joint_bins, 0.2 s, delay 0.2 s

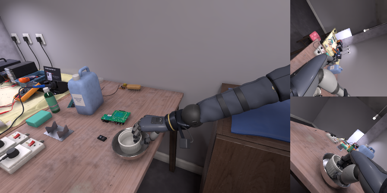R joints 18 36 -43 61 32 4 11, 598 -302 53, 44 9 -89, 86 26 45, 4, tips 16 38 124, 20 59 125, 4 55 125, -13 61 122, -28 53 109. L joints 11 15 -16 114 -135 35 -91, 570 48 449, 30 -94 17, -92 -24 31, 96, tips 15 12 123, 21 -106 124, 4 -106 125, -13 -107 122, -28 -104 102. Torso joints 858. Camera 382 35 492, 40 -75 -52, -90 -43 -7

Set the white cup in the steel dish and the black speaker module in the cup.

128 128 128 128 128 128 128 52 128 123 128 128 130 128 128 133 128 128 130 128 128 133 128 128 128 128 128 128 128 128 255 128 128 128 128 128 128 128 128 128 128 128 128 128 128 128 128
